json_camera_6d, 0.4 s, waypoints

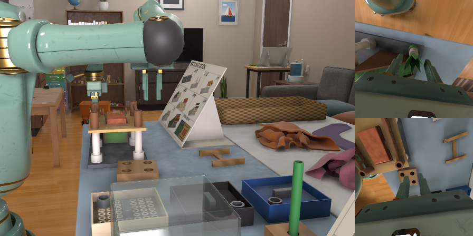R -70 -62 1017, 0 98 21, 98 -4 20, 24. L -292 -15 1322, 0 98 22, -19 -21 96, 56. Base. Camera 360, 0 -98 -21
{"right": {"position": [-0.070, -0.062, 1.017], "rotation": [-0.201, -0.208, 0.957, 0.980, -0.043, 0.196], "gripper": 0.024}, "left": {"position": [-0.292, -0.015, 1.322], "rotation": [-0.982, 0.045, -0.182, -0.187, -0.214, 0.959], "gripper": 0.056}, "base": [0.000, 0.000, 0.000]}

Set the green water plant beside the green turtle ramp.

{"right": {"position": [-0.069, -0.062, 1.017], "rotation": [-0.201, -0.209, 0.957, 0.979, -0.043, 0.197], "gripper": 0.024}, "left": {"position": [-0.309, -0.087, 1.331], "rotation": [-0.982, 0.044, -0.182, -0.187, -0.214, 0.959], "gripper": 0.056}, "base": [0.000, 0.000, 0.000]}
